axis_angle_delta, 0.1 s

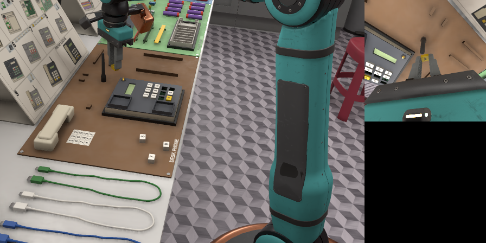R 688 -187 51, 0 0 -100, 93 -38 0, 19. Camera 49 745 635, 33 -75 -57, -89 -45 8

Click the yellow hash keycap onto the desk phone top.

position: -5.3 0.1 1.8; rotation: 0.00 0.00 -1.00 13.5; gripper: 0.0
